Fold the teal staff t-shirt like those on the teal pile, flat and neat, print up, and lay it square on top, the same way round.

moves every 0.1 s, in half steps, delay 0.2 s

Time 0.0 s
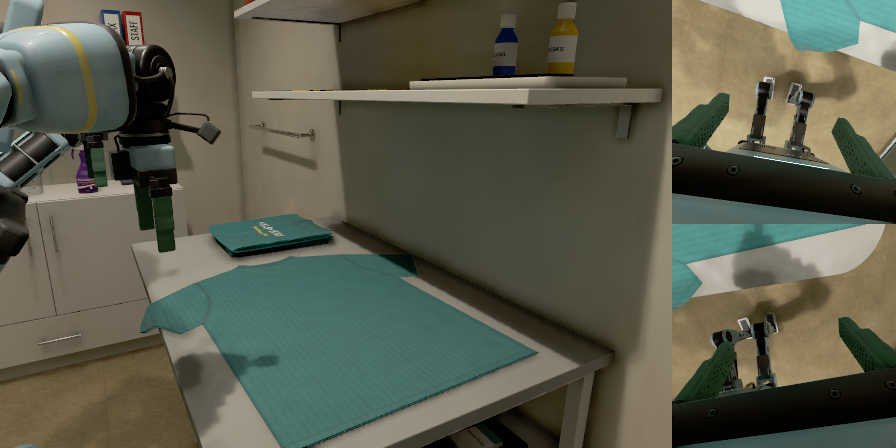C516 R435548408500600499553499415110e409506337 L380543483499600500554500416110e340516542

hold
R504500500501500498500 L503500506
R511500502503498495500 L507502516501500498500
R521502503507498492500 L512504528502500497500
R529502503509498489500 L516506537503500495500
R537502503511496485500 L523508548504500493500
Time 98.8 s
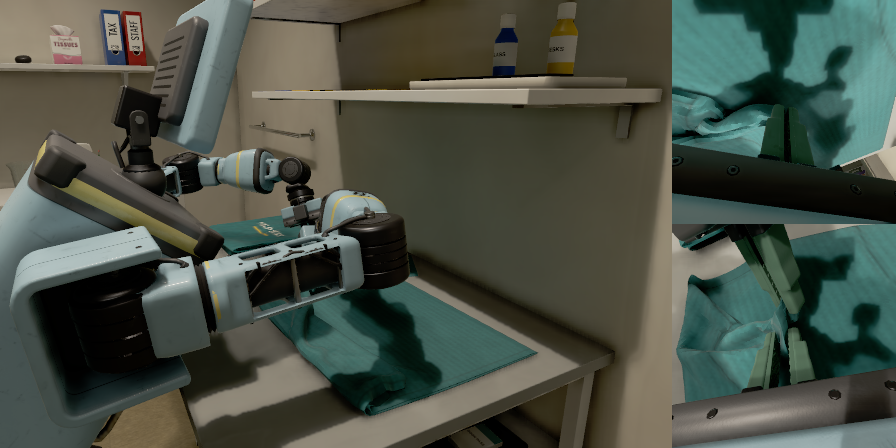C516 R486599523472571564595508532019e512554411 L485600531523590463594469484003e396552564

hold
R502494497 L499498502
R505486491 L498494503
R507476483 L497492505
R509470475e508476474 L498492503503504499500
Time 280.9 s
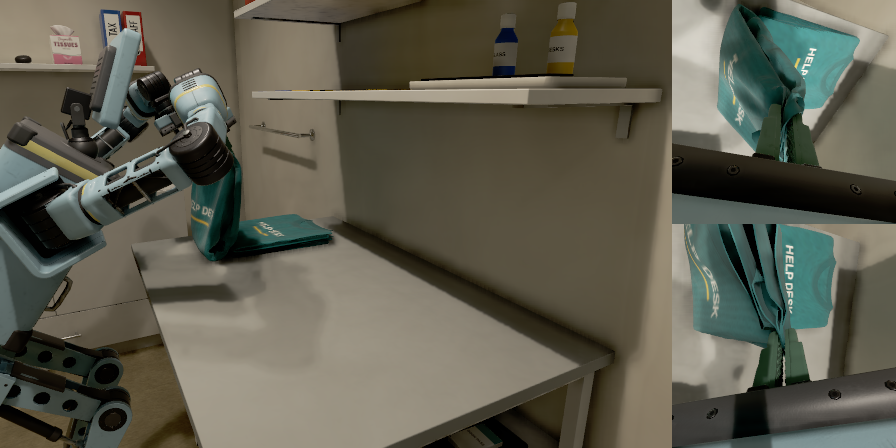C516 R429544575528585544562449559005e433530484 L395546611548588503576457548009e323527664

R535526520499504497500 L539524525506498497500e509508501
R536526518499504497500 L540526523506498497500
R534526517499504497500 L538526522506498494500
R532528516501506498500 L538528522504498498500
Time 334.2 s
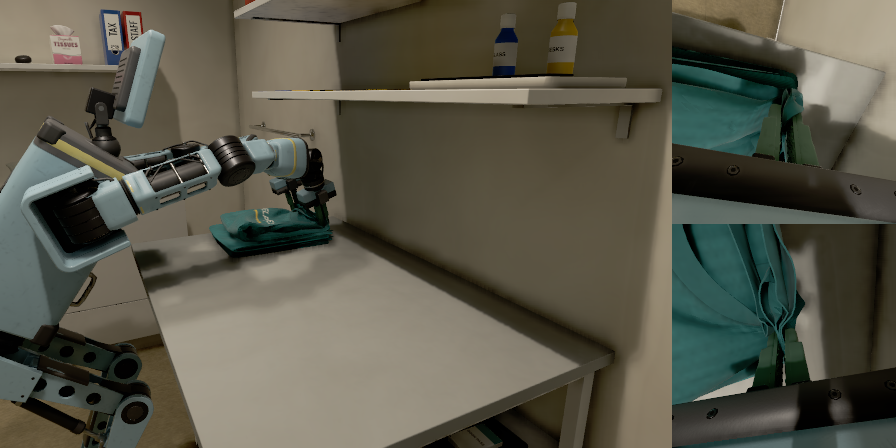C516 R491600609523595519583471547005e435540535 L464601652523596515584473548009e374553646

R497494498499500502500 L498494496499500502500
R496496495 L495496497
R493498496498500503500 L493498496499500502500
R491500495498500503500e507506495 L491498495498500503500
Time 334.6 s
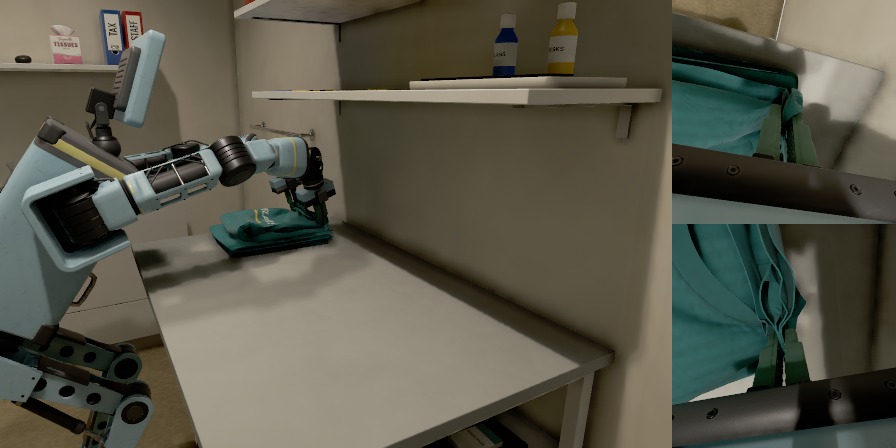C516 R490599608522596519584471547005e436540534 L463600652522596514584473548009e374553647

R491500495497500505500 L491500495497500505500
R492500493497500505500 L491500495497500505500
R490502494497500505500 L490502494497500505500
R489502496497500505500 L490502494497500505500
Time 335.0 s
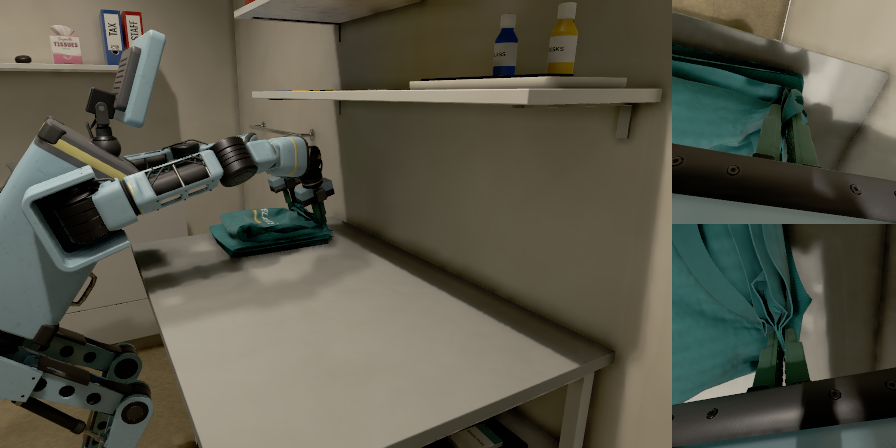C516 R489598607519597517584475547005e437540533 L461600651520597513584477548008e374552647

R490500494497500505500 L490502494496500507500
R490502494497500505500 L490500494
R490502494497500505500 L490500494497500505500
R491502495497500505500 L491500495
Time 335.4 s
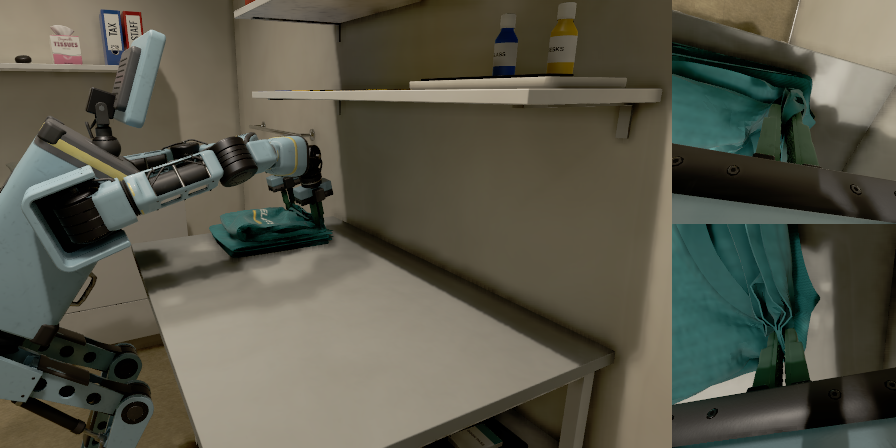C516 R486598606516597516585478548005e437540532 L459600650516598511585481549008e374552647

R493502496 L496502495496502502500
L497502498
hold
hold
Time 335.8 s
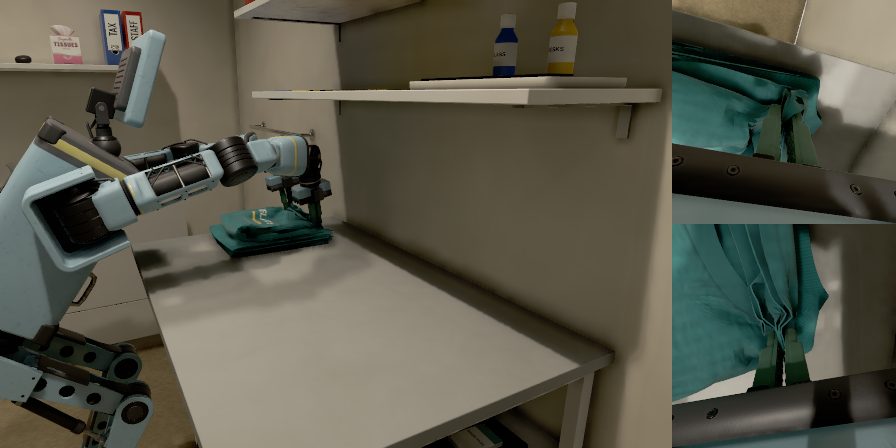C516 R485599605513598514586481548005e437540532 L458600648514599509586484549008e373552648

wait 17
R497494498500500500500 L500494500501500498500
R495486497501500498500 L498486499502500497500
R493478496503500495500 L497478498503500495500
R491474495504500493500 L495474497504500493500
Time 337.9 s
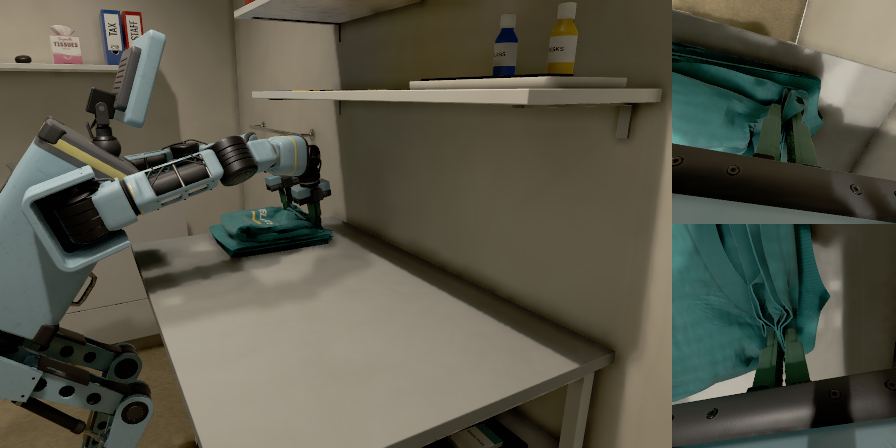C516 R484598605514598514585481548005e437539531 L457599648514599509586483548008e373552648

R488468493504500493500e505474466 L493468496504500489500
R484462491504500493500e506474462 L490464494504500489500
R479458488507500492500e506468457 L486458492502500488500
R475456488509498492500e507470451 L482456487502502488500e468474528
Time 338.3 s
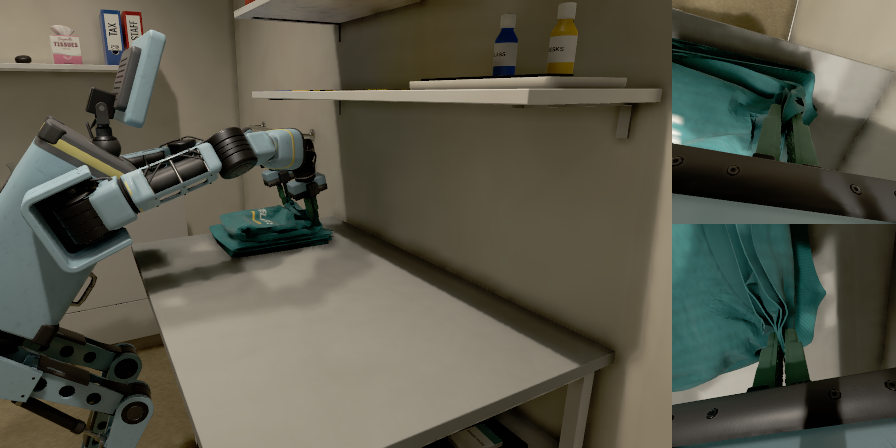C516 R482593604518597517584476548005e438533526 L456594648520597511585477548008e370550652

R470454485509498492500e508474447 L474456485502502488500
R465456480509498492500e509480443 L467456481502502488500
R462456478509498492500e512490442 L463456481503502486500
R462456478509498492500e513500445 L460458477503502486500
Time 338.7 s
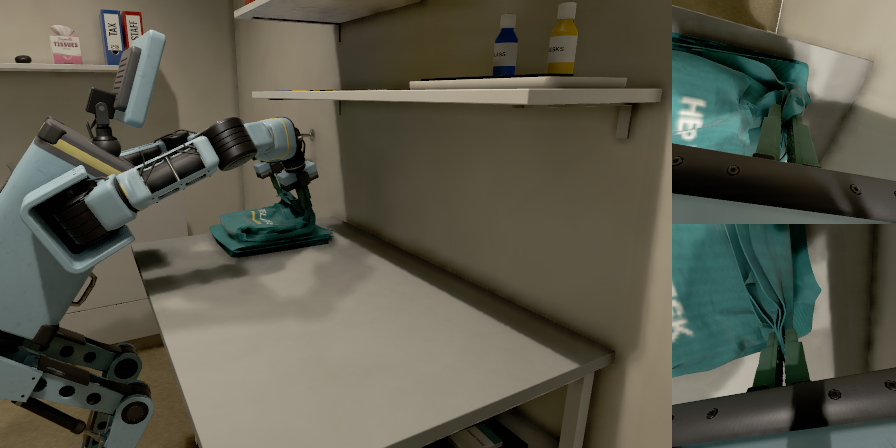C516 R477583601524594523582467547005e439527516 L452584645530595514582468546008e363545658

R461458480508498493500e512506451 L458460476501502487500
R459460479508498493500e512512454 L458460476500502488500
R460458477509498492500e512514459 L458458476502502489500
R462458478508498493500e506506465 L460456477502502489500
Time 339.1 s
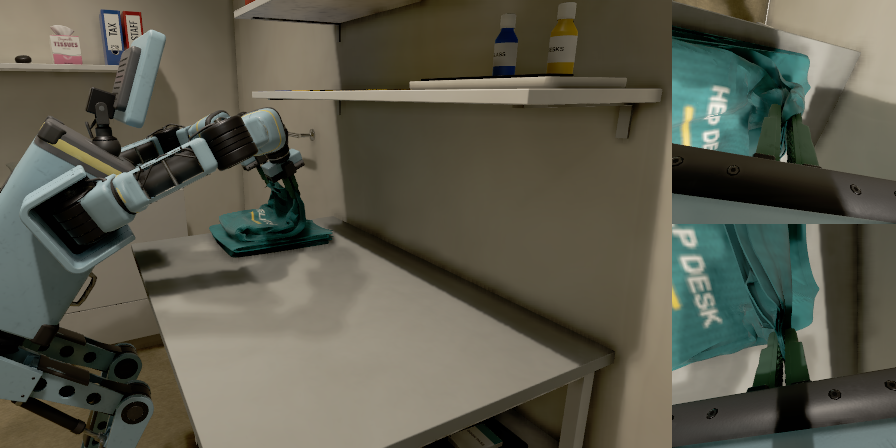C516 R468574596530591530579459545005e442526504 L444575640540590515579458544008e354541665

R464458479506498497500e504506472 L462456478500502493500
R463456481504498500500e502502480 L461458480498502496500
R464458479503498502500e501500482 L462458478497502498500
R462456478503498502500e502502485 L462458478497502498500
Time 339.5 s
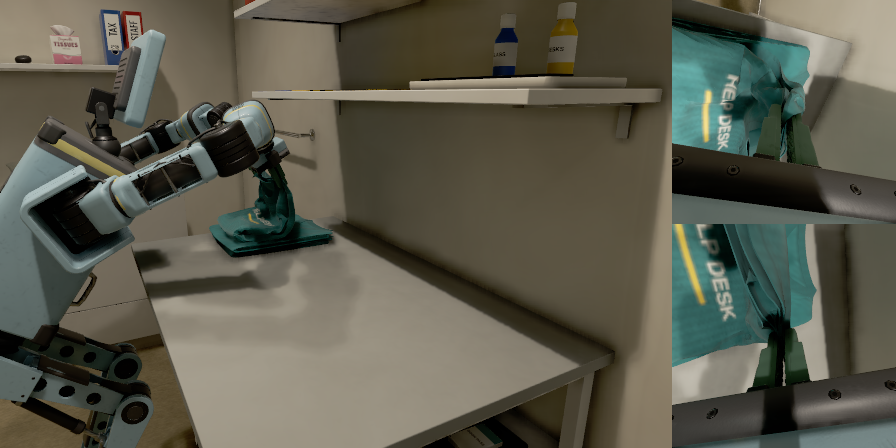C516 R460564591534587536576452544005e444528496 L435565635547587515576452543008e347537668

R460458477502498504500e499498486 L462456478497502498500
R461458480502498504500e496490484 L462456478
R461456480503498502500e499496490 L460458477497502498500
R462456478503498502500e500498493 L460456477497502498500
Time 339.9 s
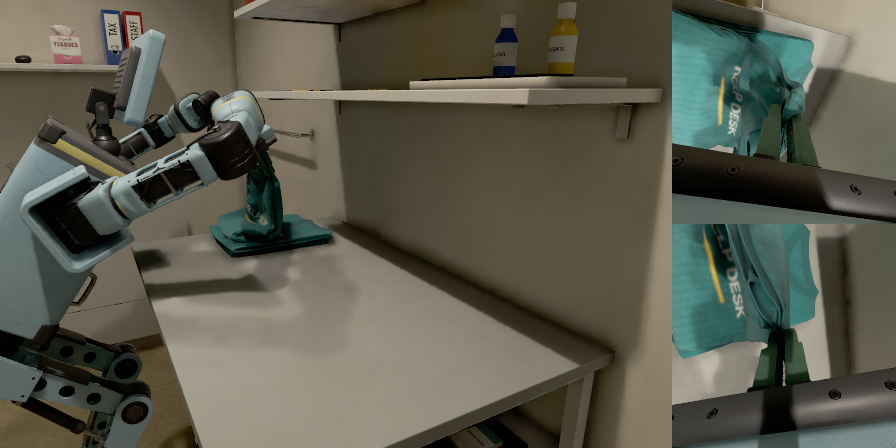C516 R451555586532587539577453543005e444528492 L426556630549586512576451543008e342532669

R462456478501498505500e494488494 L462456478495502501500
R460454477500498507500 L464456479494502503500
R459454479499498509500 L462454478493504505500
R461456480499498509500 L462456478493504505500
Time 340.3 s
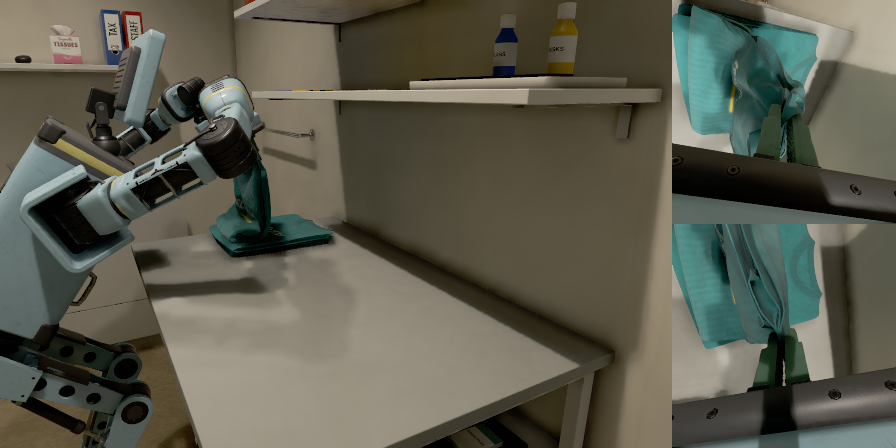C516 R443545582529586541577453544005e443526490 L418546625549586509576452543008e339528669

R466460483499496506500 L462460478493500505500
R472464484498494503500 L463464476492498507500
R476470489497490501500 L465468477490498506500
R482474492498490499500 L467476481490498506500
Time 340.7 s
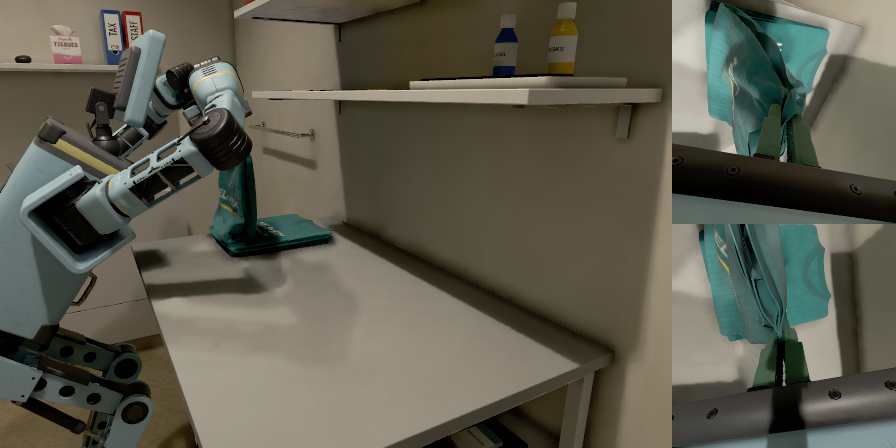C516 R433534577523588541578458546005e441521489 L408536620546589503579458545008e336522667

R487478495498492499500 L471480483492498507500
R490484494498492499500 L474484485494498506500
R493488496498494499500 L482488487495498504500
R497492498500496500500 L486492492496498502500
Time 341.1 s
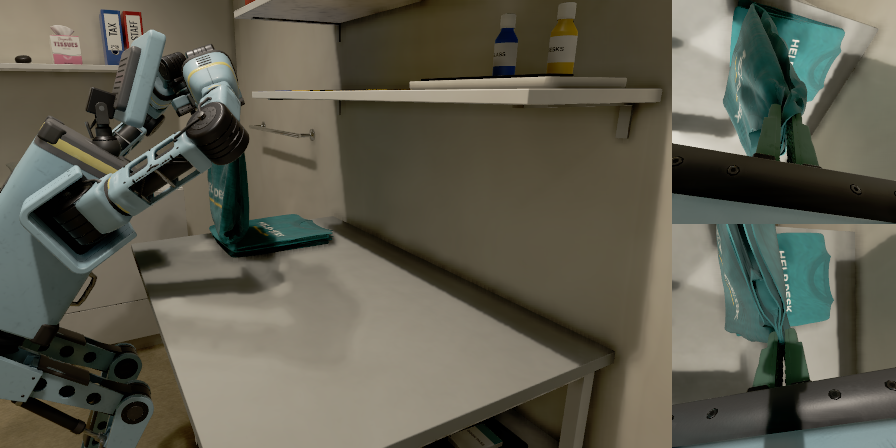C516 R430529575520589541575459551005e440519489 L402531616542591498580464549008e335521667

R498496499
R500498500500498500500 L498498499
hold
R500500500 L500500500
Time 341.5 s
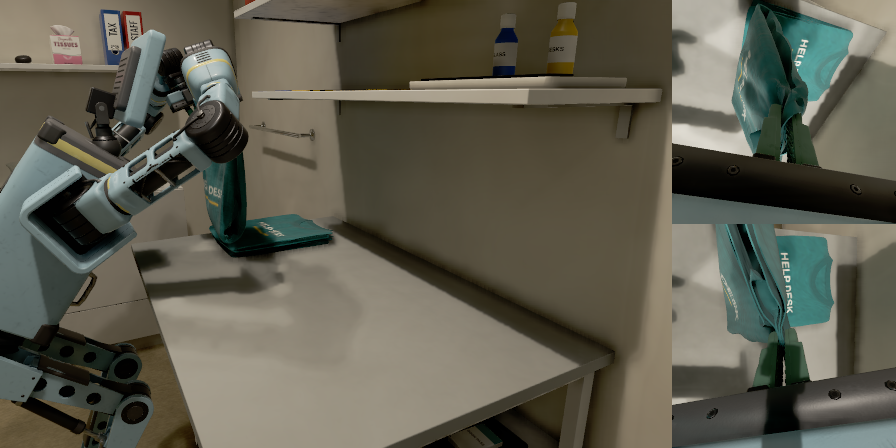C516 R429528574519589541574459554005e439519489 L399529614540591496580467551008e335519666

hold
hold
L498500499
hold
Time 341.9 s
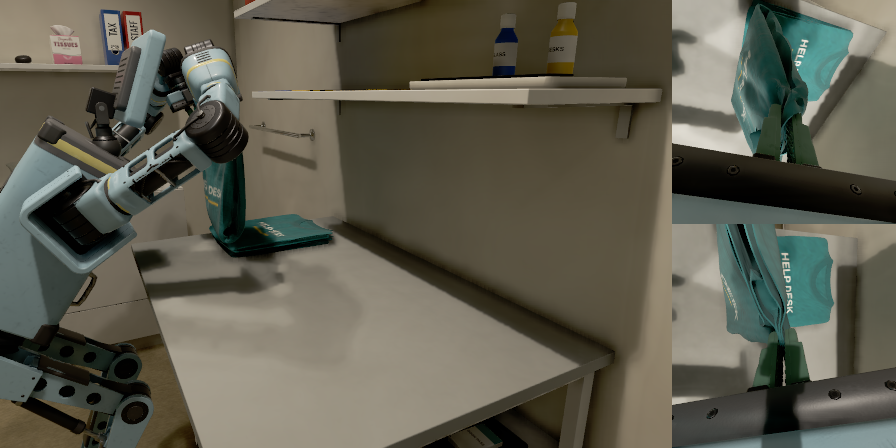C516 R429528574518589541573459555005e439519489 L399529614540591496580467550008e335519666

hold
hold
hold
hold
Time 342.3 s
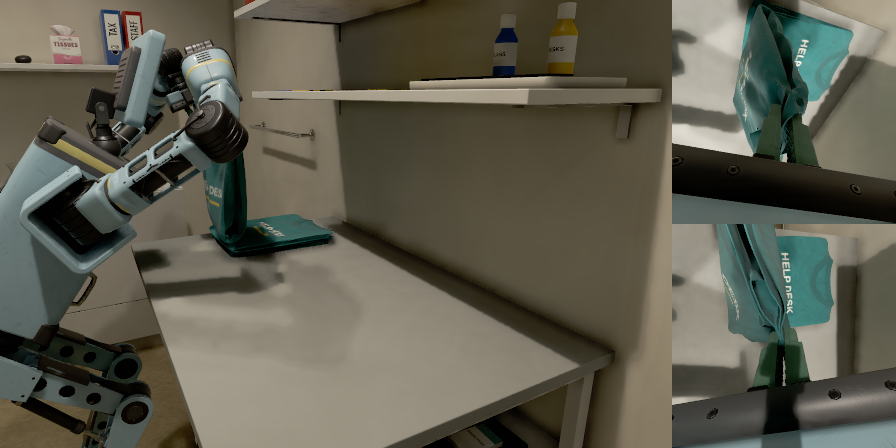C516 R429528574518589541573459555005e439519489 L399529614540591496580467550008e335519666

hold
B495500500
B484500500
B472500500
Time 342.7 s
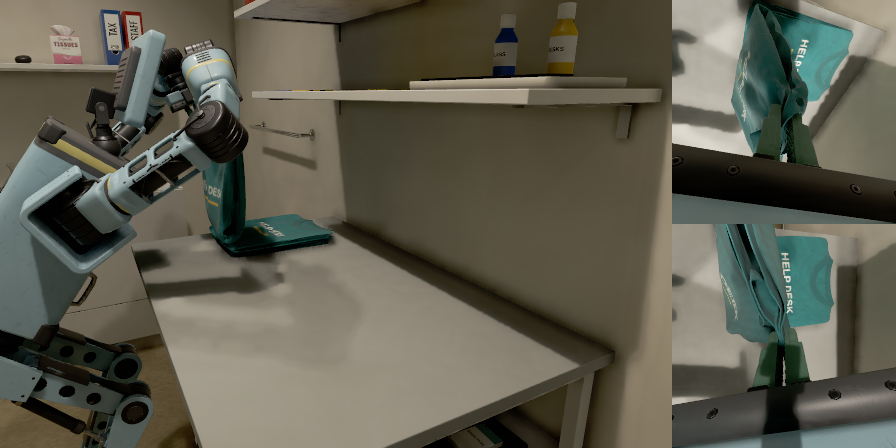C516 R429528574519589541573459555005e439519489 L399529614540591496580467550008e335519666

B467500500
B474500500
hold
hold
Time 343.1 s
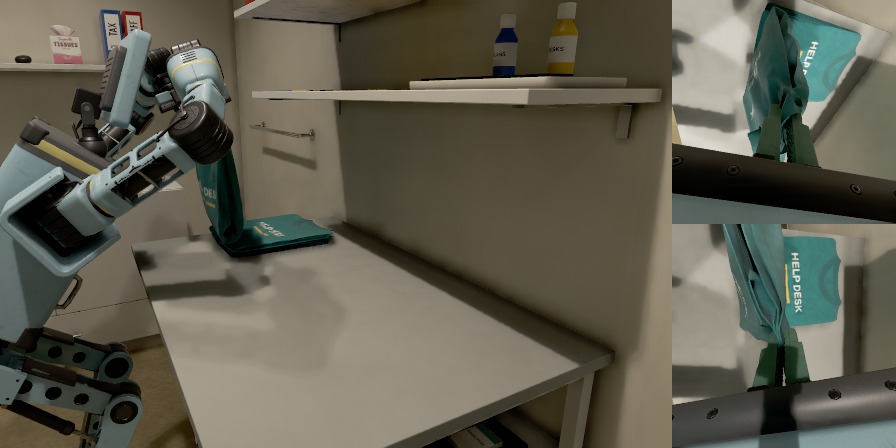C516 R420527569519589541573459555005e431519484 L390529609540591496580467550008e326519661

hold
hold
hold
hold
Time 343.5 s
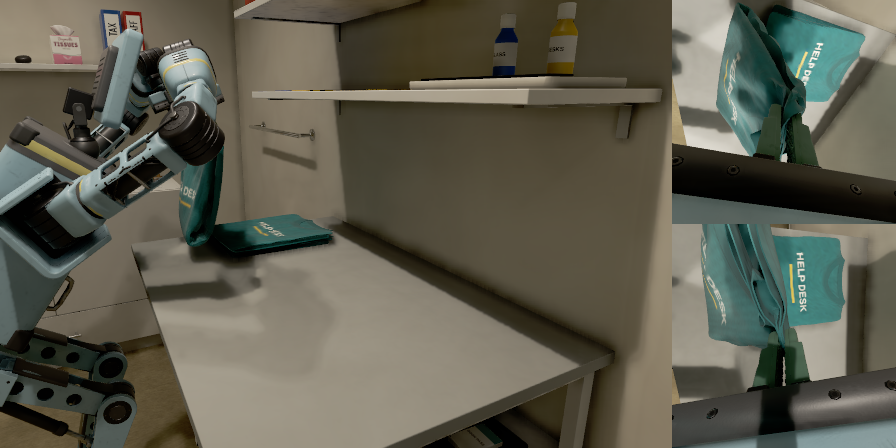C516 R419528568518589541574460555005e428519483 L388529608540591496580467551008e324520660

hold
hold
hold
hold
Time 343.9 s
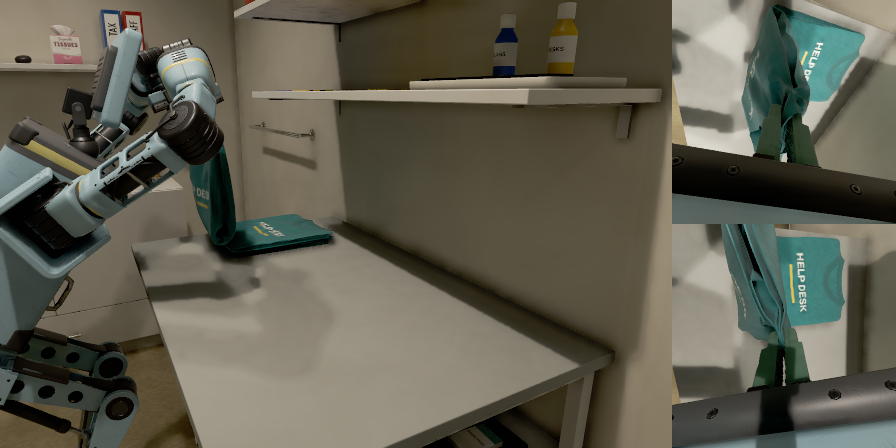C516 R418528568519589541573459555005e428519483 L388529608540591496580467551008e324519660

hold
hold
hold
hold
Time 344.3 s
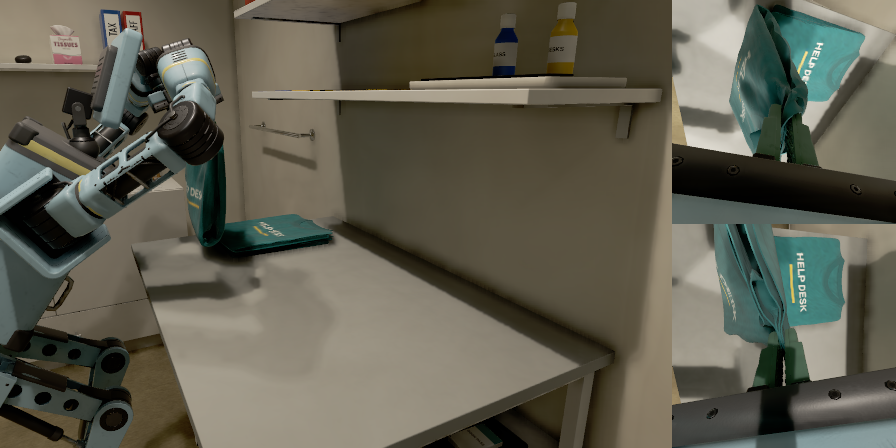C516 R418528568519589541573459555005e428519483 L388529608540591496580467550008e324519660

hold
hold
hold
hold
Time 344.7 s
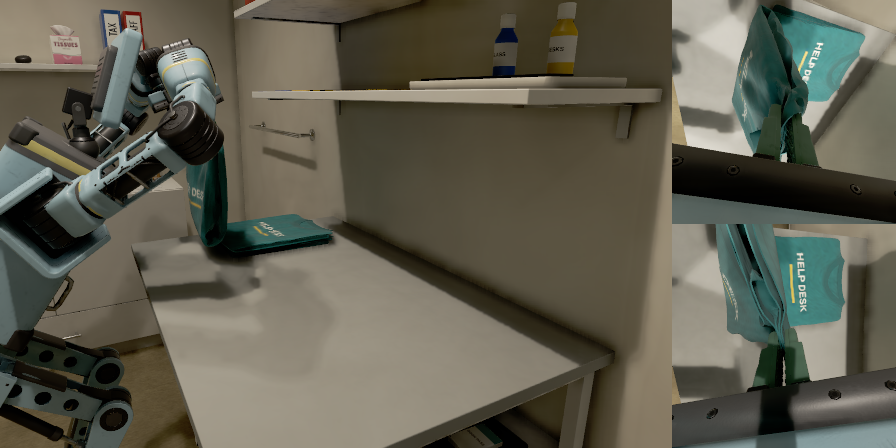C516 R418528568519589541573459555005e428519483 L388529608540591496580467550008e324519660

hold
hold
hold
hold
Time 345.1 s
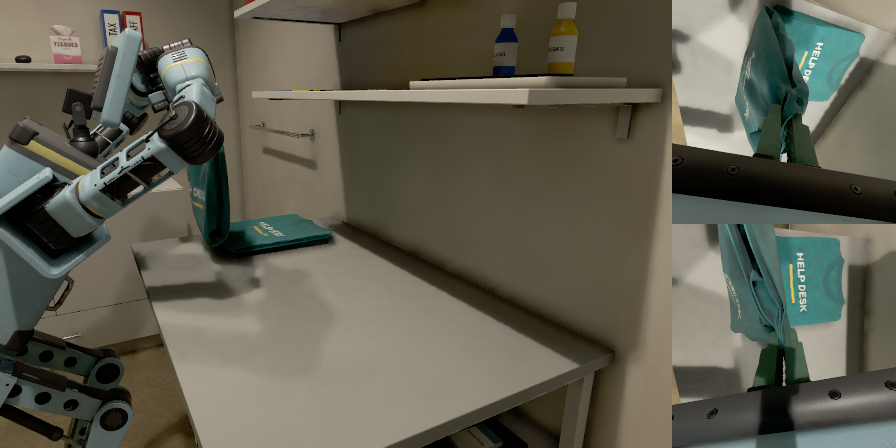C516 R418528568519589541573459555005e428519483 L388529608540591496580467550008e324519660

hold
hold
hold
hold
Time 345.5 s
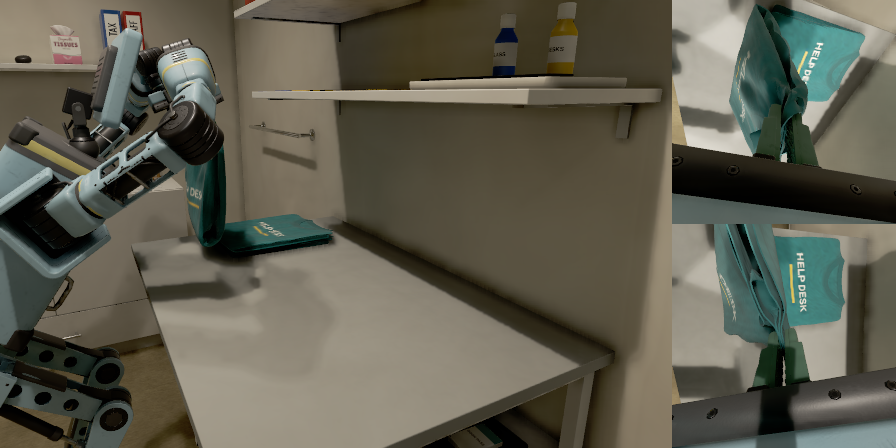C516 R418528568519589541573459555005e428519483 L388529608540591496580467550008e324519660

hold
hold
R500506500 L500506500
R500512500501498498500 L498512499
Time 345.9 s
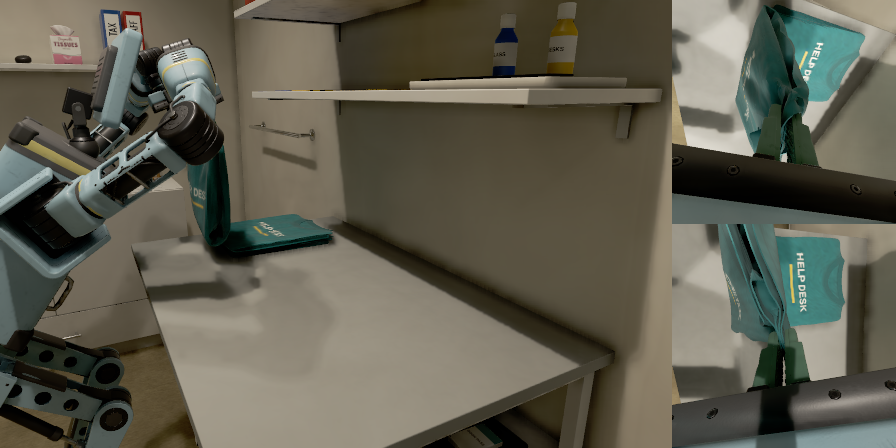C516 R418528568519589541573459555005e428519483 L388529608540591496580467550008e324519660

R502516501 L498516499
R502520501500498496500 L498520499501500498500
R503524502500496496500 L498524499
R504526505500496496500 L498526499501500498500
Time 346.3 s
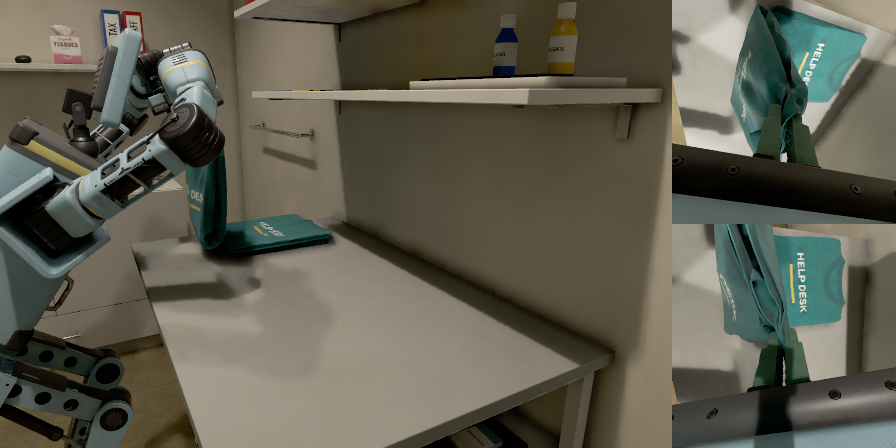C516 R418530568519589542573459555005e429520483 L388531608540591496580467551008e324521661

R507528504500496496500 L500526500
R510528506501496494500 L502528501502500497500
R519526511502498492500 L510528506503500495500
R526528515502500492500 L523526513506498494500
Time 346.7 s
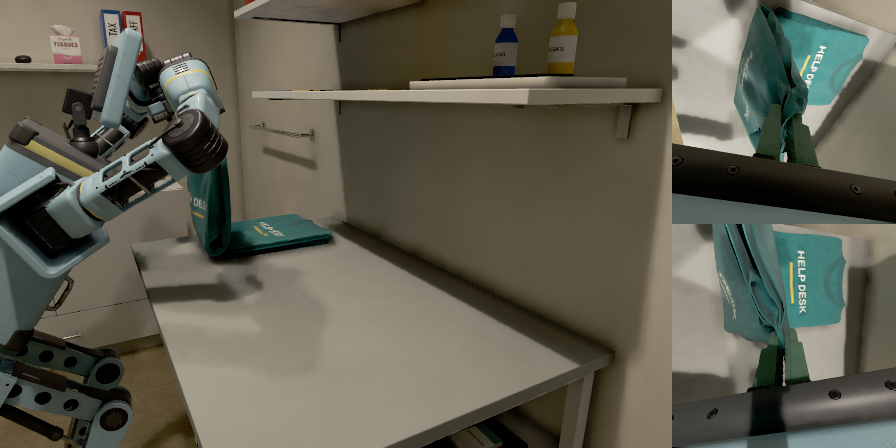C516 R419536569521588542570456557005e431523482 L387537608542591497579465550008e323523662

R533526519504502493500 L535526520507498492500
R539526520502502492500e504510500 L544526523508500491500
R541526521501502494500 L542526524508498493500
R538526522501502494500 L538526522507498495500
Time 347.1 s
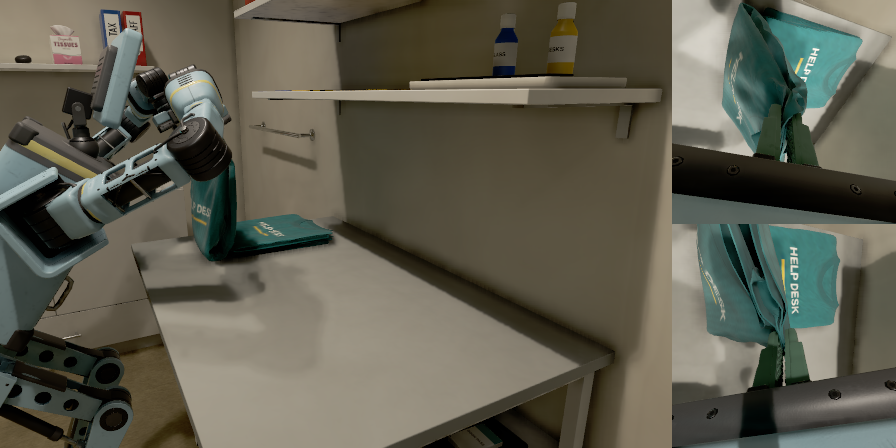C516 R424542572526586544567451556005e433527482 L392543610546589501577460549008e323527664

R536526521500502496500 L538526522507498495500
R537526519498502496500 L538526522506498494500e506510501
R536526521498502496500 L536526521505498496500
R535528520500502496500 L534526522506498497500
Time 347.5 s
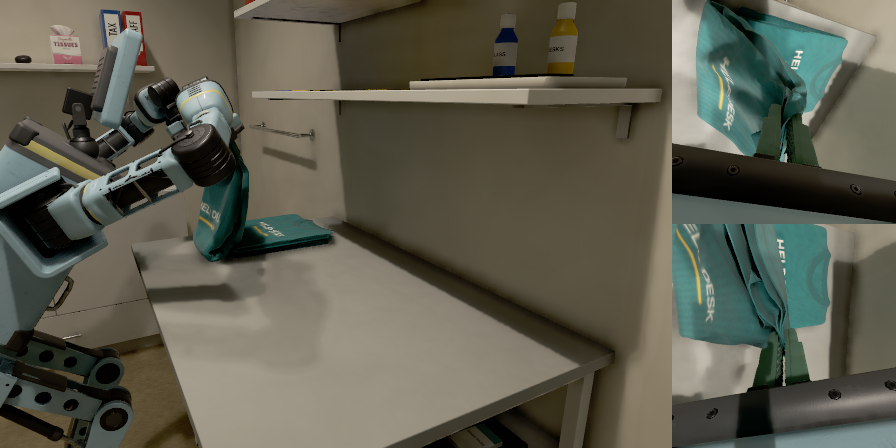C516 R433548577530585544566449555005e434530484 L401549615549587507575454548008e326530664

R533528519499504497500 L535528520
R532528516 L535528520503498499500
R529530517498502499500 L533530519504498500500
R530532515497504501500 L533530519503498502500
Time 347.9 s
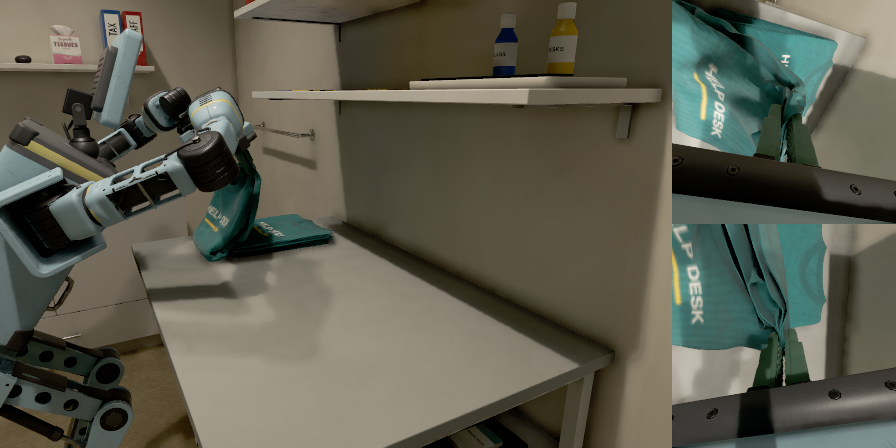C516 R441554581532585542566448554005e435533487 L409555620551585510573450547008e328533665

R530532515497504501500 L533530519
R529532517e502508513 L533532519501498503500
R528530516498502499500 L531532518501498503500
R527530513497504501500 L531530518501498503500
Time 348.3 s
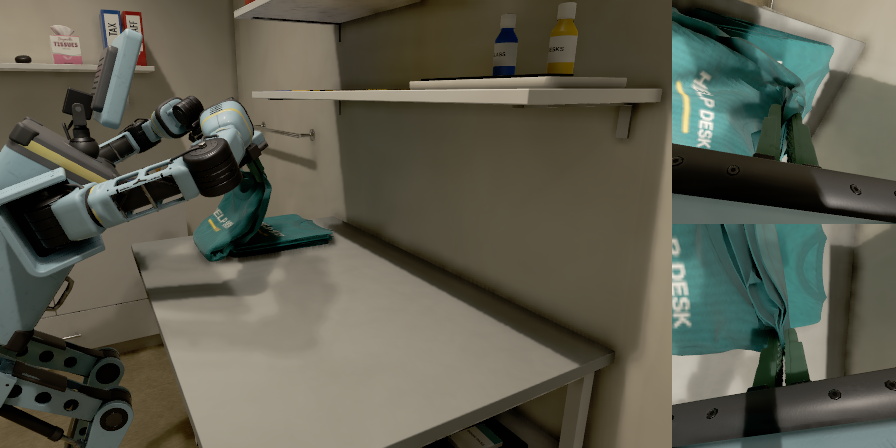C516 R448561585533586539568450554005e436537490 L416562624550586513573451547008e332537664

R526534515496504502500 L530532520502498504500e516506493
R528534516495504501500 L531532518501498505500
R529532514495504501500 L531532518501498505500
R526532515494504503500 L531534518500498507500
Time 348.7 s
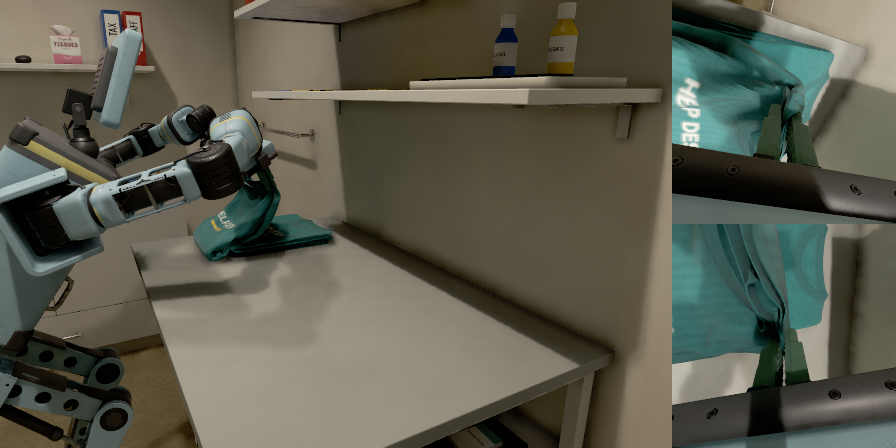C516 R454568588533587537569451553005e436539494 L423569628547587514574453547008e336539663

R527532513494506503500 L530532520500498507500
R524534514494506503500 L531532518500498507500
R525534512494504503500 L531534518500496507500
R526532515494504503500 L529532517500498507500
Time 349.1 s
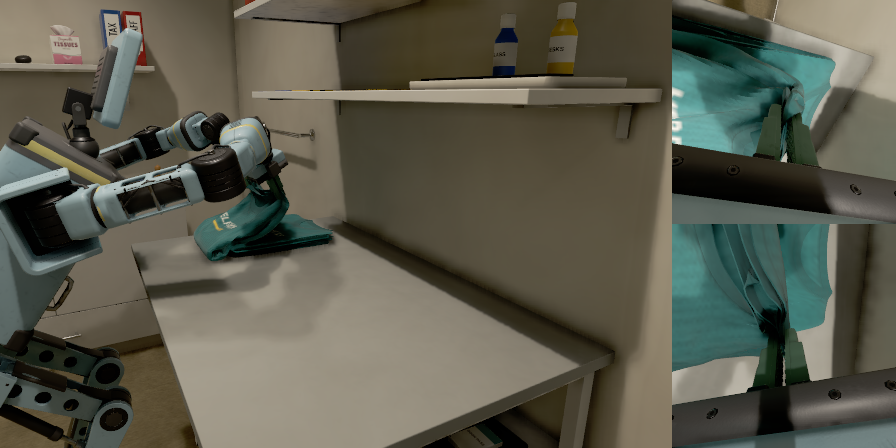C516 R460575591532590531572456553005e436542499 L430576632542590515576457548008e341542660

R526532515494506503500 L529532517502498508500
R524532514494504503500 L529532517501498510500
R525532512494502506500 L529532517498498511500
R527534513495502509500 L529532517496498511500
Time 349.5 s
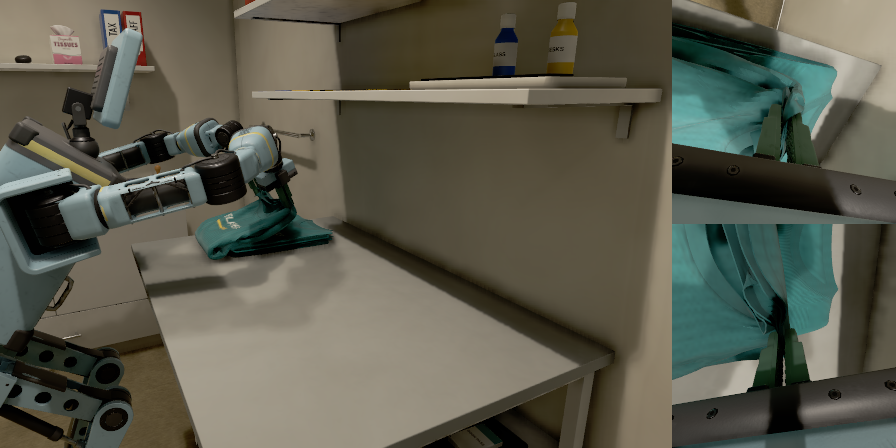C516 R465582594530592525576461552005e436545506 L436584636535592516578461549008e347546657

R524532514495502509500 L528532516496498511500
R522530515495502509500 L526530515498498511500
R523526513496504507500 L524528514499500509500
R522524510500504504500 L524522514499502506500
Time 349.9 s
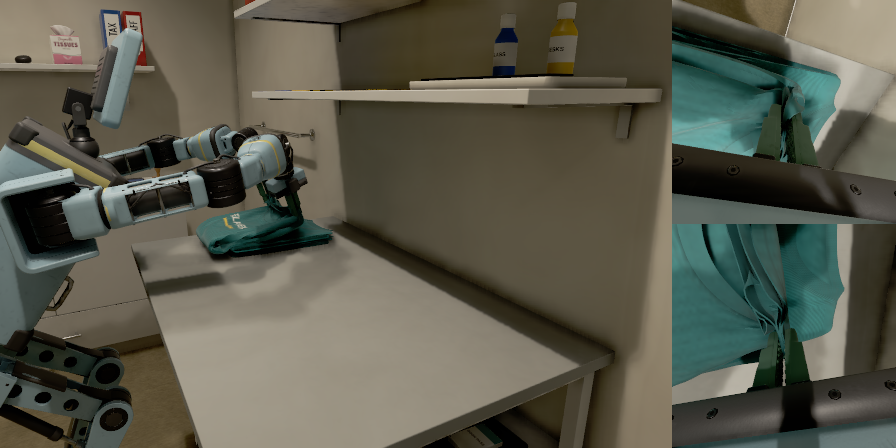C516 R471590597525595521579468553005e434549514 L443591640527595514580470551008e354549651

R520522509501504503500 L521520512500502504500
R518518508501506503500 L520518509502504501500
R516514509500506500500 L517516510503504499500
R514512508500504500500 L514512508503504499500
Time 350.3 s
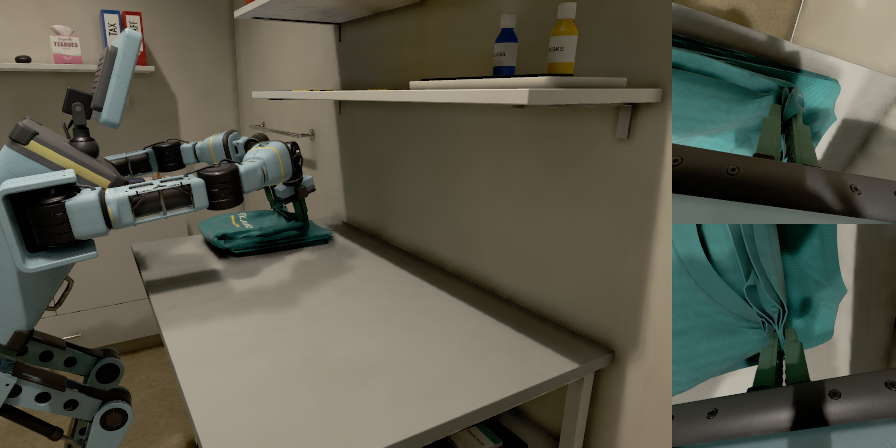C516 R475595600521596519581472551005e431552520 L448596643521597513582475551008e360551644

R513510505500504500500 L512510507
R510508503 L510508506500502500500
L505506503
R502502501
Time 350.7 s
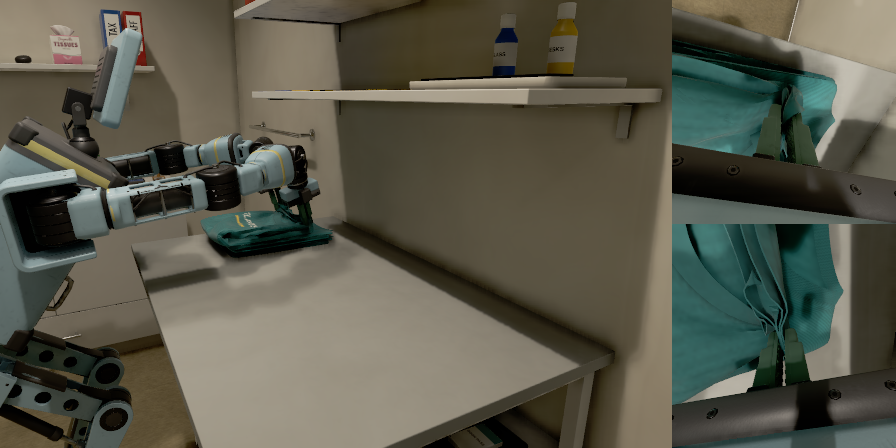C516 R478598601521596518583473548005e429554525 L451599644521597514584475548008e363553641

L502502501
hold
hold
hold
R502500501
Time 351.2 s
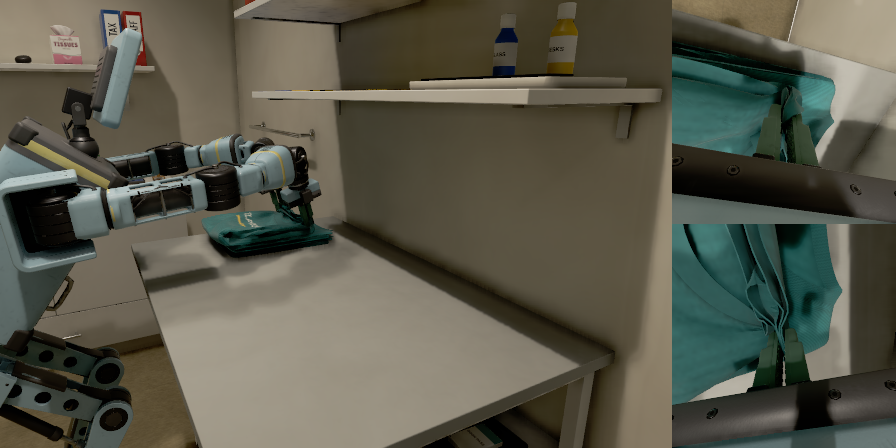C516 R479598601521596518584473548005e429554525 L451599645521597513584475548009e363553640

R503500502
hold
hold
R502502501
hold
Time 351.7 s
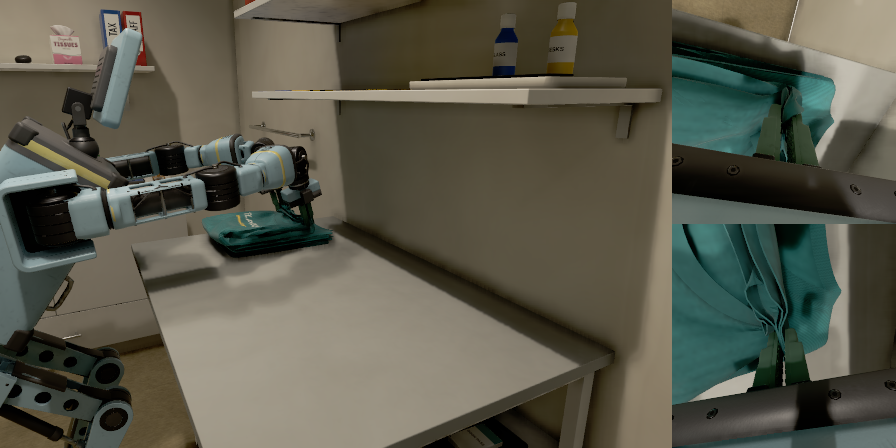C516 R479598602521596518584473548005e429554526 L451599645521597514584475548008e363553640

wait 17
R498500499 L500502500 B501500500
R497500498 L497502498e497490505 B502500500
R493502496 L493502496e491490511 B505500500
R488502493 L490502494e492498514 B507500500
R486502492 L486504492 B509500500
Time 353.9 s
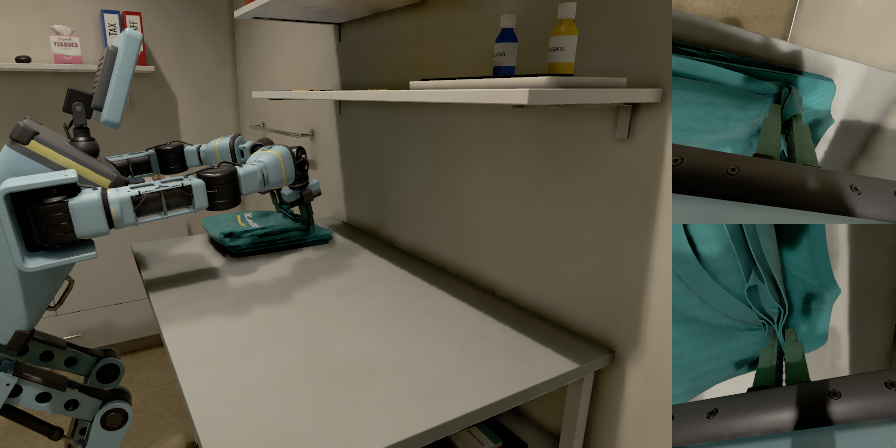C516 R479598602521596518584473548005e430554525 L451599645521597514584475548008e363552642

R483502490e511494472 L483502490 B511500500
R479502488e512492468 L478502490 B513500500
R477500487 L477502487 B514500500
R476500486 L477502487 B514500501
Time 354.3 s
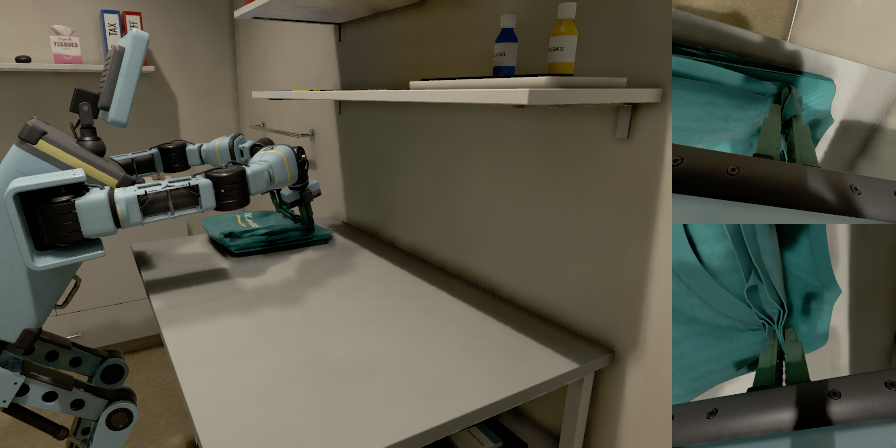C516 R479598602522596518583472548005e435554522 L451599645521597514584475548008e363552647

R474500485 L476502486 B515500501
R474500485502500501500 L474502485 B515500500
R476502486 L476502486 B515500500
R476502486 L477502487 B514500500
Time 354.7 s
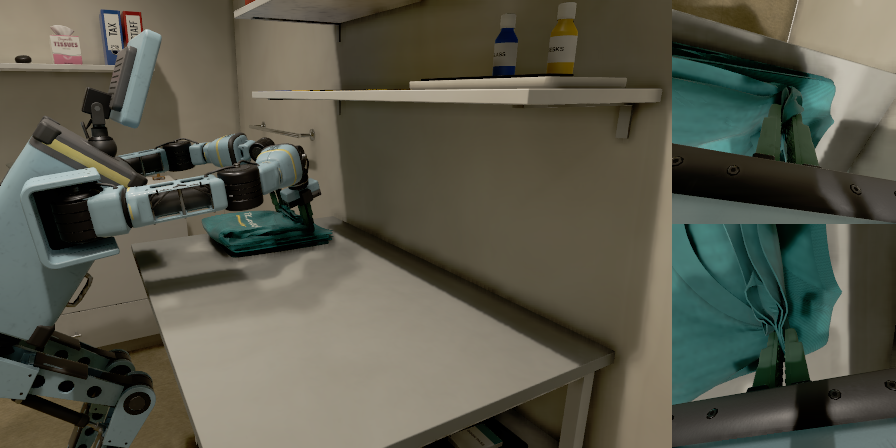C516 R479598602522596518583472548005e443553519 L451599645522597514584474548008e365552655

R476500489 L478502490 B513500500
R481500489 L481502489 B512500500
R484502491 L484502491 B510500500
R488502493 L488502493e492492507 B508500500
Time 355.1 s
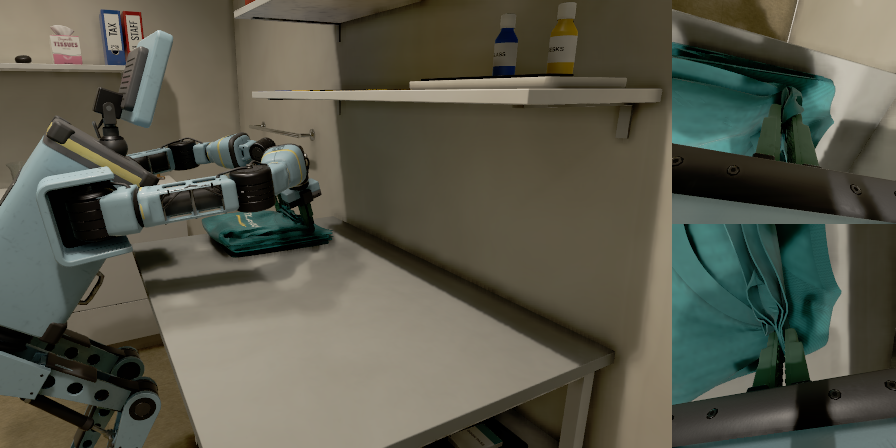C516 R479598602521596519584472547005e451553517 L451600645521597514584475548008e367552662

R490500494 L491500495 B506500500
L495500497 B504500501
R498502499
hold
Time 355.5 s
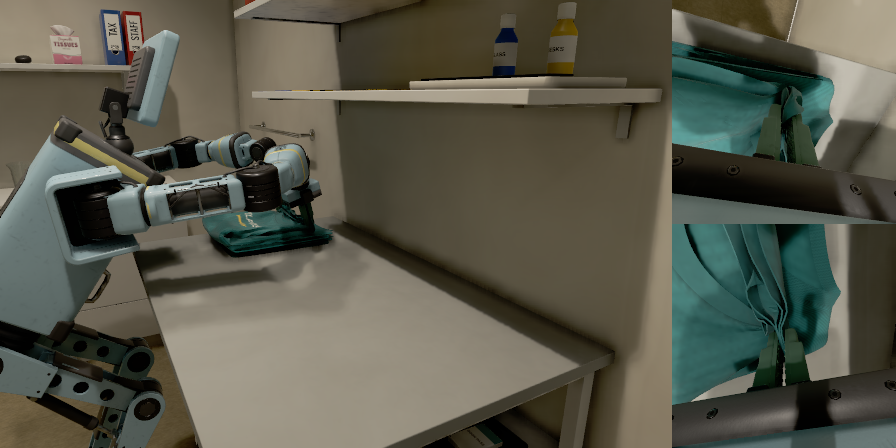C516 R479598602521596519584472547005e455553516 L451599645521597514584475548008e368551665

hold
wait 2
L500500500
R500500500 L500500500
hold
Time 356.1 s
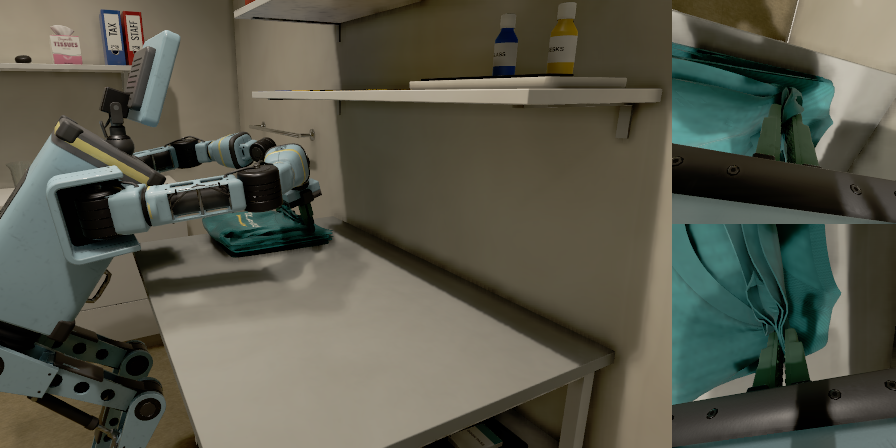C516 R479598602521596519583472548005e455553517 L451599645521597514584475548008e368551666

hold
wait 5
R502500501499500502500 L503502502
R503500502 L505502503499500502500
R507502504498500503500 L507502504498500503500
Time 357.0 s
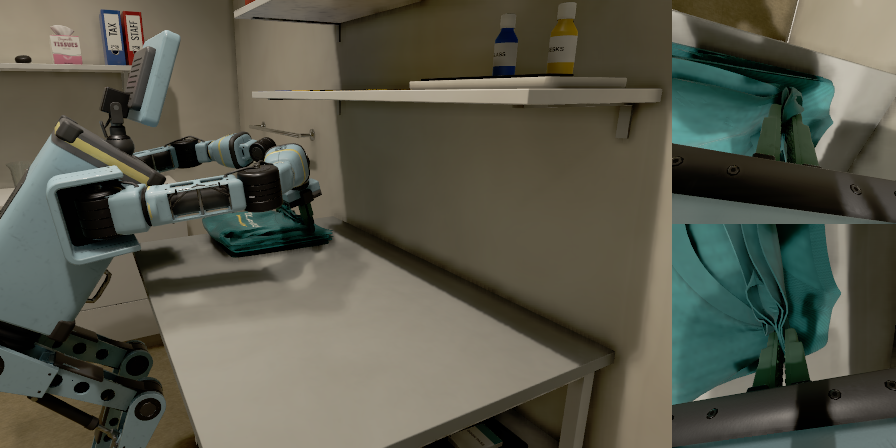C516 R479598602521596519583473548005e455553516 L451599645521597514584475548008e368551666

R509502505497500505500 L509500505497500505500
R509500505496500507500 L510500503497500505500
R510500503496502507500 L510502503497502505500
R510500503496500507500 L509502505497500505500
